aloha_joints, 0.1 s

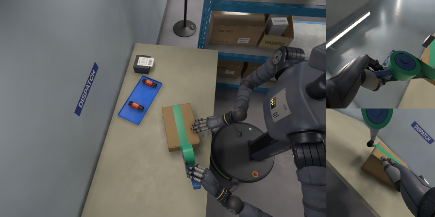R joints 10 12 -62 124 157 86 -131, 384 30 70, 22 4 -98, 96 19 22, 30, tips 55 104 74, 27 143 97, 4 154 102, -18 145 98, -40 123 85. L joints -30 68 9 121 33 18 4, 491 292 250, 85 -28 -45, -24 56 -79, 16, tips 14 -29 124, 23 -59 124, 4 -61 125, -12 -55 121, -28 -58 109. Torso joints 694. Base. Camera 554 393 1164, 10 -41 -91, -99 -9 -7
[-0.528, 1.189, 0.151, 2.110, 0.571, 0.316, 0.072, 0.17, 0.014, -0.029, 0.124, 0.023, -0.059, 0.124, 0.004, -0.061, 0.125, -0.012, -0.055, 0.121, -0.028, -0.058, 0.109, 0.183, 0.216, -1.081, 2.158, 2.732, 1.498, -2.278, 0.31, 0.055, 0.104, 0.074, 0.027, 0.143, 0.097, 0.004, 0.154, 0.102, -0.018, 0.145, 0.098, -0.040, 0.123, 0.085, 0.694, 0.000, 0.000, 0.000]

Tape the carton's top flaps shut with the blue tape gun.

[-0.474, 1.094, 0.113, 2.134, 0.593, 0.242, 0.052, 0.01, 0.021, -0.065, 0.108, 0.020, -0.042, 0.116, 0.004, -0.050, 0.120, -0.012, -0.051, 0.119, -0.026, -0.057, 0.109, 0.184, 0.216, -1.077, 2.157, 2.742, 1.502, -2.280, 0.29, 0.055, 0.103, 0.075, 0.027, 0.143, 0.097, 0.005, 0.150, 0.106, -0.018, 0.144, 0.098, -0.040, 0.122, 0.086, 0.694, 0.000, 0.000, 0.000]
